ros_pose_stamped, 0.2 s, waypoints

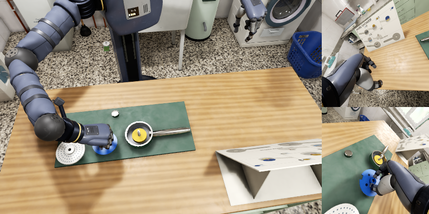R 565 -369 61, 0 0 -100, 20 98 0, 8, tips 15 30 124, 16 62 125, 6 44 69, -10 40 61, -21 40 55. L 520 233 268, 0 0 -100, -100 0 0, 28, tips 15 -17 125, 15 -76 125, 6 -43 75, -10 -40 66, -21 -39 59. Camera 920 -353 747, -47 29 -84, 50 87 2
right_pose: {position: {x: 0.5653, y: -0.3687, z: 0.0605}, orientation: {x: 0.101, y: 0.995, z: 0.002, w: 0.002}}
right_gripper: {position: 0.0084}
right_thumb: {thumb_x: 0.0154, thumb_y: 0.0296, thumb_z: 0.1241}
right_index: {index_x: 0.0158, index_y: 0.0623, index_z: 0.1255}
right_middle: {middle_x: 0.0064, middle_y: 0.0437, middle_z: 0.0685}
right_ring: {ring_x: -0.0097, ring_y: 0.0401, ring_z: 0.0605}
right_little: {little_x: -0.0212, little_y: 0.0399, little_z: 0.0551}
left_pose: {position: {x: 0.5196, y: 0.2326, z: 0.2677}, orientation: {x: 0.707, y: -0.707, z: -0.001, w: 0.001}}
left_gripper: {position: 0.0275}
left_thumb: {thumb_x: 0.0146, thumb_y: -0.0174, thumb_z: 0.1246}
left_index: {index_x: 0.0149, index_y: -0.0764, index_z: 0.1254}
left_middle: {middle_x: 0.0062, middle_y: -0.0435, middle_z: 0.0746}
left_ring: {ring_x: -0.0101, ring_y: -0.0403, ring_z: 0.0662}
left_little: {little_x: -0.0210, little_y: -0.0395, little_z: 0.0595}

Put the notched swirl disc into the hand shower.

right_pose: {position: {x: 0.5678, y: -0.3582, z: 0.0933}, orientation: {x: 0.187, y: 0.982, z: 0.001, w: 0.002}}
right_gripper: {position: 0.0000}
right_thumb: {thumb_x: 0.0162, thumb_y: 0.0410, thumb_z: 0.1212}
right_index: {index_x: 0.0173, index_y: 0.0513, index_z: 0.1224}
right_middle: {middle_x: 0.0063, middle_y: 0.0437, middle_z: 0.0664}
right_ring: {ring_x: -0.0097, ring_y: 0.0402, ring_z: 0.0584}
right_little: {little_x: -0.0210, little_y: 0.0402, little_z: 0.0537}
left_pose: {position: {x: 0.5193, y: 0.2327, z: 0.2679}, orientation: {x: 0.708, y: -0.707, z: 0.000, w: 0.001}}
left_gripper: {position: 0.0273}
left_thumb: {thumb_x: 0.0145, thumb_y: -0.0177, thumb_z: 0.1242}
left_index: {index_x: 0.0149, index_y: -0.0765, index_z: 0.1255}
left_middle: {middle_x: 0.0061, middle_y: -0.0434, middle_z: 0.0747}
left_ring: {ring_x: -0.0102, ring_y: -0.0397, ring_z: 0.0662}
left_little: {little_x: -0.0206, little_y: -0.0395, little_z: 0.0595}
